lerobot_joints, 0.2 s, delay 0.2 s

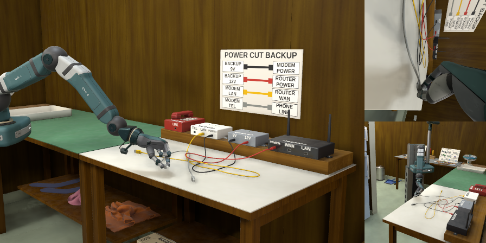R joints 22 55 85 -26 -55, 754 -300 46, 36 -67 -65, 93 33 17, 1, tips 14 34 124, 16 55 126, 6 44 65. Torso joints 575. Base. Camera 737 -1742 453, 5 98 -17, 100 -6 -1
{"j1.pos": 22.0, "j2.pos": 55.3, "j3.pos": 84.8, "j4.pos": -25.8, "j5.pos": -54.6, "grip.pos": 1, "thumb_x.pos": 14.4, "thumb_y.pos": 33.9, "thumb_z.pos": 124.5, "index_x.pos": 16.1, "index_y.pos": 55.1, "index_z.pos": 126.0, "middle_x.pos": 6.3, "middle_y.pos": 43.8, "middle_z.pos": 64.9, "t1.pos": 575.3, "forward.pos": 0.0, "left.pos": 0.0, "turn_left.pos": 0.0}

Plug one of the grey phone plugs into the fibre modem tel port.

{"j1.pos": 22.0, "j2.pos": 52.0, "j3.pos": 85.8, "j4.pos": -23.4, "j5.pos": -54.6, "grip.pos": 0, "thumb_x.pos": 15.4, "thumb_y.pos": 42.8, "thumb_z.pos": 121.8, "index_x.pos": 17.6, "index_y.pos": 45.7, "index_z.pos": 122.7, "middle_x.pos": 6.3, "middle_y.pos": 44.2, "middle_z.pos": 64.1, "t1.pos": 575.3, "forward.pos": 0.0, "left.pos": 0.0, "turn_left.pos": 0.0}
